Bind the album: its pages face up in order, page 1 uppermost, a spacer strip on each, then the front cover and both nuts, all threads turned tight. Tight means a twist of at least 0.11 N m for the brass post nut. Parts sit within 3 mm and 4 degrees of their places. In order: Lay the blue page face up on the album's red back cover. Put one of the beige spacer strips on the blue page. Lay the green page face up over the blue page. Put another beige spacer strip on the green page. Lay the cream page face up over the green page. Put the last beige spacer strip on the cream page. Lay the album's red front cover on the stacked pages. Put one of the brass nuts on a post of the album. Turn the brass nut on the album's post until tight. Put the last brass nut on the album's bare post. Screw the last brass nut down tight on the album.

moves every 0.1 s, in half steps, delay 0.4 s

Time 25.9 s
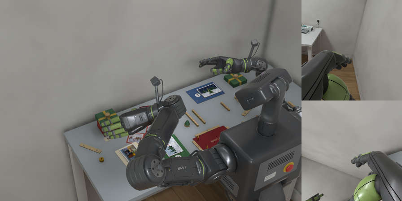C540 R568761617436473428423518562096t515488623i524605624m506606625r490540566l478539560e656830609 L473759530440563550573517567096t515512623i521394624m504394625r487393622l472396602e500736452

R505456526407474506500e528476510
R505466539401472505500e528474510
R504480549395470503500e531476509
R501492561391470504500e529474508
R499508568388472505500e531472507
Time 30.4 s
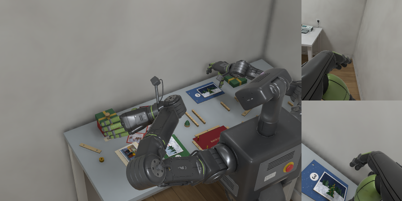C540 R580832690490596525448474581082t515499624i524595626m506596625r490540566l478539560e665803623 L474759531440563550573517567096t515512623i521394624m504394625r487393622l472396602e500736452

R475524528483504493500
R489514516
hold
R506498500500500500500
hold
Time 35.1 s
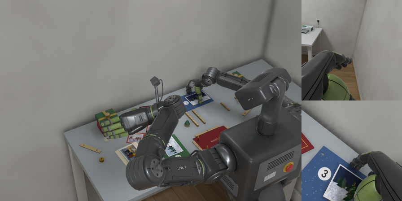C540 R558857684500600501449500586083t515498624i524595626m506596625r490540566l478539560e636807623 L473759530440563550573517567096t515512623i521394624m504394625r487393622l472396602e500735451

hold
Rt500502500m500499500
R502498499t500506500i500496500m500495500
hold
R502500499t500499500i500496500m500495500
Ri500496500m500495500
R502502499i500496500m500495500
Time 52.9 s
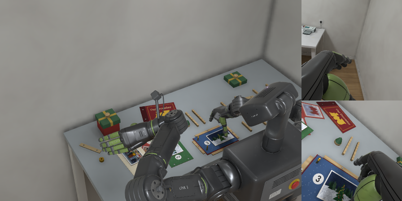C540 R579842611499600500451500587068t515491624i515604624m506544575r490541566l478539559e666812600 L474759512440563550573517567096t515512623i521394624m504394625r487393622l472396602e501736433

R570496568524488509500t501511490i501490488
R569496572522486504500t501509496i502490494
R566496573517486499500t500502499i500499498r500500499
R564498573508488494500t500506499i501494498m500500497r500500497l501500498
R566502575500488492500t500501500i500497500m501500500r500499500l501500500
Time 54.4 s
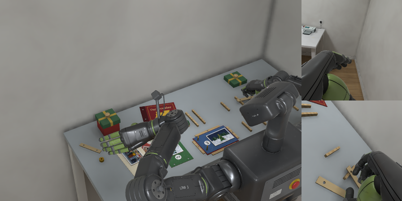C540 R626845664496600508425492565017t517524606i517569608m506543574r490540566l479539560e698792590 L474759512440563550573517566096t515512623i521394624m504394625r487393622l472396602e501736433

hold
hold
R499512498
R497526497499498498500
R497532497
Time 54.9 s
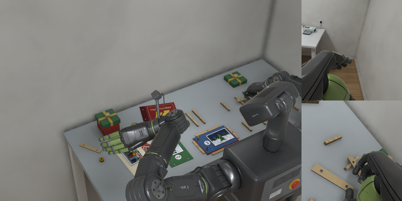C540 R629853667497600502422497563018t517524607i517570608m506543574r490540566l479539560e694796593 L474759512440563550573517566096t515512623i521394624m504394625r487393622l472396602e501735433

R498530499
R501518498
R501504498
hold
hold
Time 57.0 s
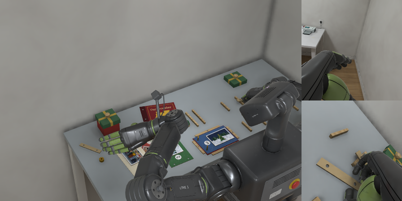C540 R629861667498600502422498562018t517524607i517570608m506543574r490540566l479539560e692799593 L474759512440563550573517566096t515512623i521394624m504394625r487393622l472396602e501735433

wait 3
Rt501505500i500496500
Ri501495500
Ri501495500
Rt500502500i500495500
Ri500495500
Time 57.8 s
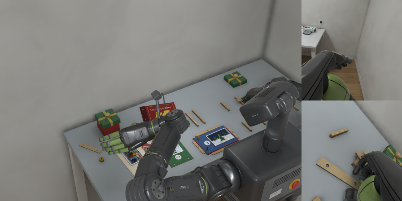C540 R629861667498600501422498562018t517524607i517570608m506543574r490540566l479539560e692799593 L474759512440563550573517566096t515512623i521394624m504394625r487393622l472396602e501735433

Rt500502500i500495500
Rt500503500i501495500
Rt500504500i500495500
Rt500501500i500499500
Rt501502498i501497498m500500499r500500499l500500499
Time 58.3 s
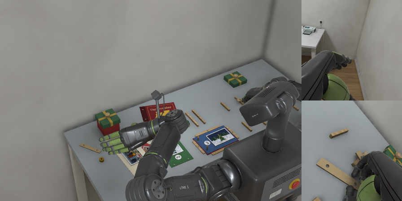C540 R629861667498600501422498562009t517529607i518562608m506543574r490540566l479539560e692799593 L474759512440563550573517567096t515512623i521394624m504394625r487393622l472396602e501735433

R501500498t501504497i501495497m500500497r500500497l500500497
Rm500500497l501500497
R501500498m500500497r500500497
Rm500500497r500500497l501501497
Rm500500497r500500497
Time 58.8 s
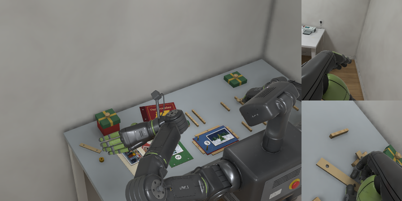C540 R629861667498600501422498562006t518531607i518559608m506543573r490540565l479539559e692799593 L474759512440563550573517567096t515512623i521394624m504394625r487393622l472396602e501735433

R500502500
Rm500500497r500500497l500500498
hold
Rt499503498m500500497r500501497l500500498
hold
Rm500501498l500501499
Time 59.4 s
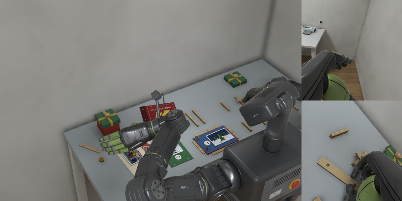C540 R629861667498600502422498562005t518531607i518560608m506543568r490540560l479540555e692799593 L474759512440563550573517567096t515512623i521394624m504394625r487393622l472396602e501735433

Rr499501499l500501499
R500500500
R500498500
R500494500m500501499r500502499l500501499
R500490500
R500482500
R501476498
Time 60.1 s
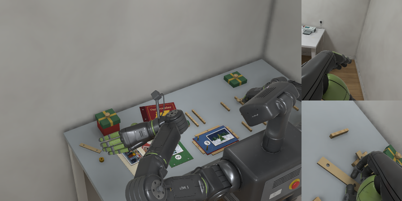C540 R629861667499600501422498562006t518531607i518560608m506544564r490542556l478541551e692799593 L474759512440563550573517567096t515512623i521394624m504394625r487393622l472396602e501735433

R501462498
R497448497499498502500
R481438486499492502500
R461440470500482500500
R439460453500472500500
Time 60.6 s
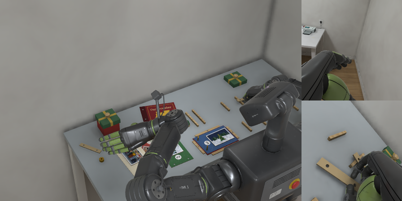C540 R629856667499600501422498562006t518531607i518560609m506545563r490543556l478542550e693797593 L474759512440563550573517567096t515512623i521394624m504394625r487393622l472396602e501735433

R422484440500466500500
R413496433500464500500
R413498433500462500500
R415498434500462500500e465510519
R415498434498462499500e458510521
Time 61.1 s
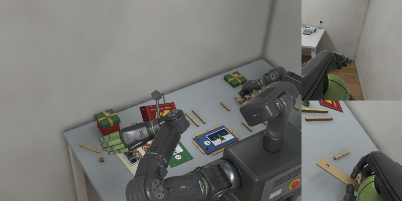C540 R617845658498600501411497546006t518531607i518560609m506545563r490543556l478542550e692795594 L474759512440563550573517567096t515512623i521394624m504394625r487393622l472396602e501735433

R415498434498462501500e452514522
R416498432499462502500e448516520
R415498434500462500500e442516521
R415498434500462500500e436514521
R415498434499462502500
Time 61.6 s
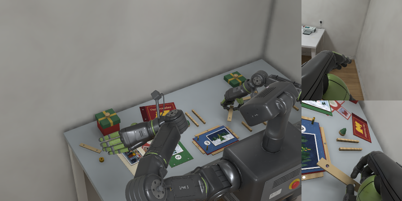C540 R593845640498600500401498512006t518531607i518560609m506545563r490543556l478542550e682799599 L474759512440563550573517567096t515512623i521394624m504394625r487393622l472396602e501735433

R417496434499464502500
R417496434499464502500
R417500434499464502500
R421508435500464500500
R427518441500466500500
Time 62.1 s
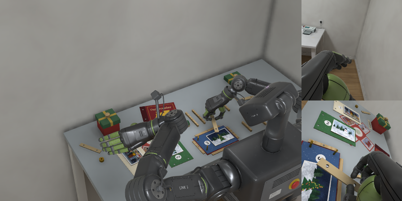C540 R570845622498600499403498477006t518531607i518560609m506545563r490543556l478542550e664803604 L474759512440563550573517567096t515512623i521394624m504394625r487393622l472396602e501735433

R453528461499478502500
R482536482499492502500
R499524496
hold
hold
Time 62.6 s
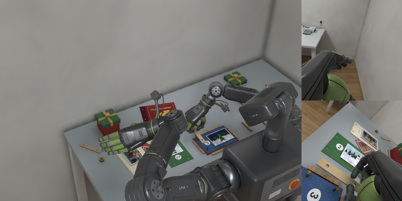C540 R550849606498600498414497449006t518531607i518560609m506545563r490543556l478542550e643807605 L473759512440563550573517567096t515512623i521394624m504394625r487393622l472396602e501735433

R502498501
R504500499
R515500498501498498500
R528498498501496498500e517492505
R534498497501496498500
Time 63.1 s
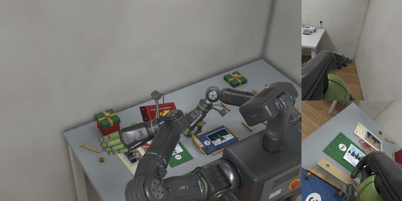C540 R550852606497600498414497448006t518531607i518560609m506545563r490543556l478542550e642809604 L474759512440563550573517566096t515512623i521394624m504394625r487393622l472396602e501735433

R535498495499496498500
R526500497499496496500
R513500498
R506500500
R504502499
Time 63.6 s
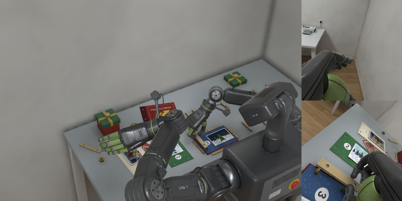C540 R556852605499600498416499446006t518531607i518560609m506545563r490543556l478542550e647808604 L474759512440563550573517566096t515512623i521394624m504394625r487393622l472396602e501736433

R502506501
R502508501
Ri501494496
hold
hold
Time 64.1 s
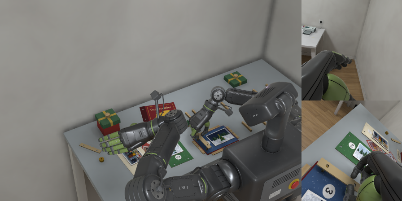C540 R558853605501600499416500445006t518531607i518560609m506545563r490543556l478542550e648808604 L474759512440563550573517567096t515512623i521394624m504394625r487393622l472396602e501736433

hold
hold
R502498499
R504498499
hold
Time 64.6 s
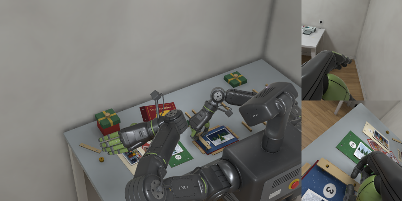C540 R558854605501600499416500445006t518531607i518560608m506545563r490543556l478542550e648809604 L474759512440563550573517567096t515512623i521394624m504394625r487393622l472396602e501736433

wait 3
R501498498
R501500498
R502504499500502500500
R502506499
R501504498499498502500
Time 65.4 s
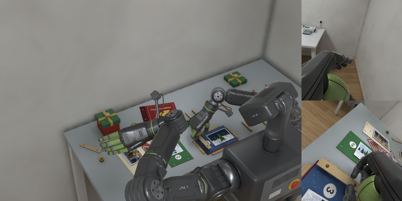C540 R558854605501600499416500445006t518531607i518560608m506545563r490543556l478542550e648809604 L474759512440563550573517567096t515512623i521394624m504394625r487393622l472396602e501736433

R501502498
R504502501500502500500
R504502501
R502504499
R501506498500498500500
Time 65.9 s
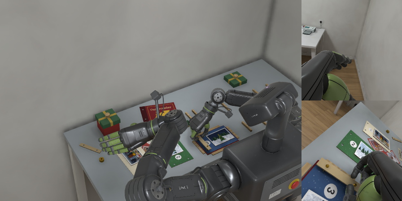C540 R557855605500600498417499445006t518531607i518560608m506545563r490543556l478542550e648809604 L474759512440563550573517567096t515512623i521394624m504394625r487393622l472396602e501736433

R502508499
R502508499
R502508499
R502506501
R502506501
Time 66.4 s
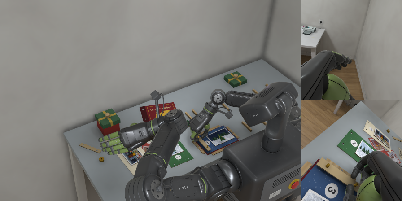C540 R558857605500600498416499446006t518531607i518560608m506545563r490543556l478542550e648810604 L474759512440563550573517567096t515512623i521394624m504394625r487393622l472396602e501736433

R502506499
R502504499
R502502501
R502502501
R501502498
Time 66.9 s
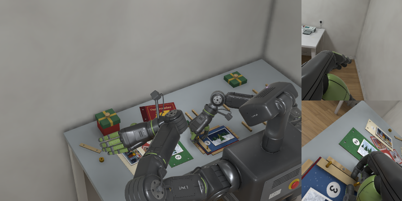C540 R558859605501600498416500445006t518531607i518560608m506545563r490543556l478542550e648811603 L474759512440563550573517567096t515512623i521394624m504394625r487393622l472396602e501736433

R502498501
R502498499
hold
hold
hold
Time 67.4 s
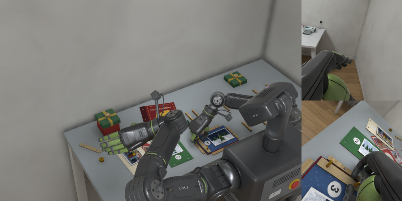C540 R558860605500600499416500445006t518531607i518560608m506545563r490543556l478542550e648811603 L474759512440563550573517567096t515512623i521394624m504394625r487393622l472396602e501736433

hold
Ri501495498
Rt499501499i500497499
Rt500499500i500501500
Rt500497500i500502500
Rt500495502i499505500
Rt500494501i499508500m500499503r500498502l500499502
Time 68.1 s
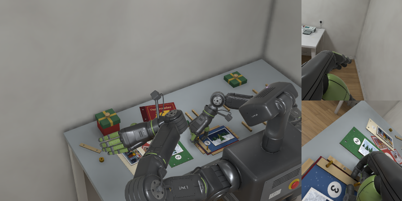C540 R558860605500600498416500445006t517531607i518560608m506545563r490543556l478542550e648811603 L474759512440563550573517567096t515512623i521394624m504394625r487393622l472396602e501736433

Rt500496500m500498507r500499504l500499503
Rt500499498m500498509r500498507l501498506
Rm500500506l501499503
Rm500500506r500500504l501498503
Rm500500506r500500502l501499503
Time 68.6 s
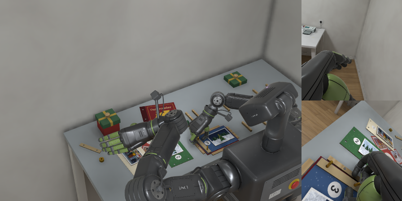C540 R558860605500600498416499445016t517525608i517568608m506544565r490542558l478541552e648811603 L474759512440563550573517567096t515512623i521394624m504394625r487393622l472396602e501736433

R502504501m499501507r500500502
R502502501m499501508r500500502l500500502
R502496499m499502509r500500502
R502486499m500502509r500499501l500500501
R502470501m500503507
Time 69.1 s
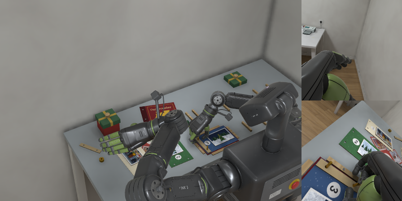C540 R558859605500600499416499445015t517525606i517569608m506542570r490541564l479539558e648811603 L474759512440563550573517567096t515512623i521394624m504394625r487393622l472396602e501736433

R502450501m500501502
R502446499m500498497
R502454499
R502470499m500499498
Rm500500498
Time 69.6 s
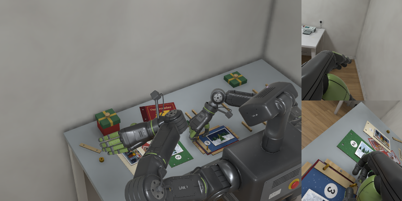C540 R558854605500600498416500445017t517525606i517569608m506545580r490540566l479539560e648810604 L474759512440563550573517566096t515512623i521394624m504394625r487393622l472396602e501736433

hold
hold
Rm500501499
Rm500501499
Rt500499502i500501503
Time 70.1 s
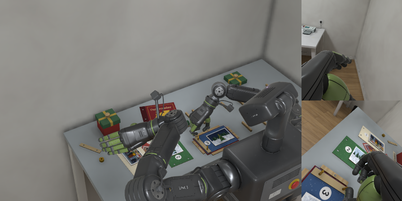C540 R558846605500600498416500445016t517525606i517569608m506543576r490540566l479539560e648806605 L474759512440563550573517567096t515512623i521394624m504394625r487393622l472396602e501736433

Rt500493510i499509511m500501512
Rt501482517i502523517m499512534
Rt500471514i503531511m499542546
Rt498472506i506524503m501555534
Rt498483500i505511499m502546514
Rt498493498i504504499m501524501
Rt499497499i502501500m500510499
hold
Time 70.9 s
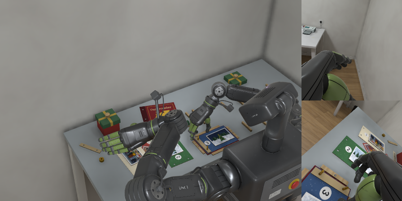C540 R558847605500600498416500445081t517496625i520602625m505581624r490540566l479539560e648806605 L474759512440563550573517567096t515512623i521394624m504394625r487393622l472396602e501736433

hold
hold
R498496499t500502500i500499500m500498500
R479490492501502502500t500510501i500489501m500489500
R456486481503504503500i500493501m500494500
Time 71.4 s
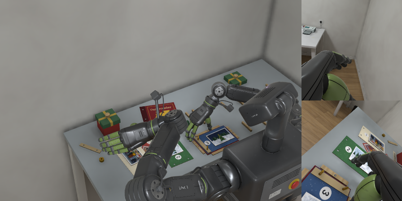C540 R558847605500600498416499445096t515488623i524606624m506606625r490540566l479539560e648806605 L474759512440563550573517567096t515512623i521394624m504394625r487393622l472396602e501736433

R432490470505506504500t500507501i500494500m500494500
R413496462505508504500t500505501
R407498461504508501500t500501500m500497500e419492491
R411498464502508501500e418488487
R431506472
R454514478502504501500
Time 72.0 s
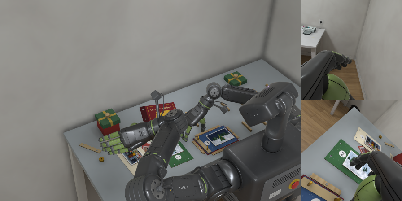C540 R548845601499600500415499448085t515497624i524597625m506598625r490540566l479539560e641806605 L474759512440563550573517567096t515512623i521394624m504394625r487393622l472396602e501735433

R478510489
R495502496
R504498499499500502500
R504498499
R502500501
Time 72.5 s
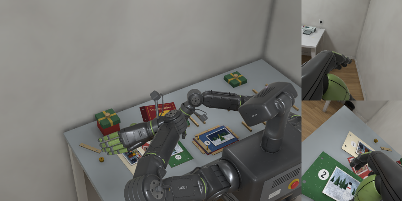C540 R527847593499600502412500453082t515499624i524595625m506596625r490540566l479539560e621805601 L474759512440563550573517567096t515512623i521394624m504394625r487393622l472396602e501735433

R502510501498500499500
R504522501
R504530501498498501500
R504532501
R504518499
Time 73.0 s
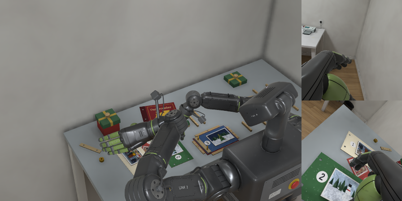C540 R526847593498600502412500453082t515498624i524595625m506596625r490540566l479539560e622806601 L474759512440563550573517566096t515512623i521394624m504394625r487393622l472396602e501735433

R502504499
hold
hold
hold
R502502501
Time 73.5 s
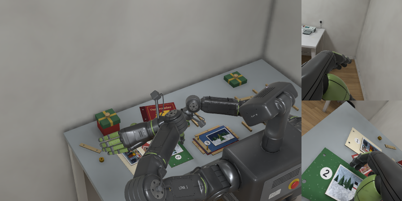C540 R527854593498600500412499452082t515498624i524595625m506596625r490540566l479539560e622809599 L474759512440563550573517567096t515512623i521394624m504394625r487393622l472396602e501735433

R502506501501502498500
R502508501
R502508499
R502506499
R502504499
R502504501
R502498499
